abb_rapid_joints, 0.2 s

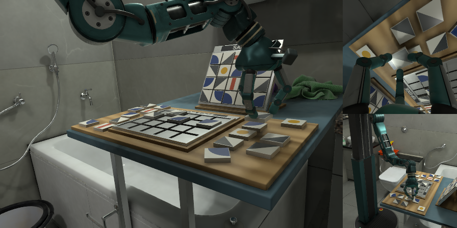R joints 18 24 77 -23 -65 -142, 545 -191 73, 5 0 -100, -61 79 -3, 42, tips 0 -29 152, 25 15 152, -26 15 153. Torso joints 811. Base. Camera 43 -473 211, 62 75 -24, 75 -65 -8
MoveAbsJ [18.2,23.6,77.2,-22.6,-65.4,-142.0], vmax, fine, tool0;
g_MoveTo 42.4;
Set_thumb [0.0,-29.5,152.5];
Set_index [25.3,14.6,152.0];
Set_middle [-25.9,15.0,152.8];
Set_torso [811.3];
Set_base [0.0,0.0,0.0];

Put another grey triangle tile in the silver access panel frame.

MoveAbsJ [13.9,15.6,89.6,-24.5,-72.1,-140.3], vmax, fine, tool0;
g_MoveTo 27.9;
Set_thumb [0.0,-24.3,150.7];
Set_index [21.6,12.3,150.5];
Set_middle [-18.3,11.0,150.1];
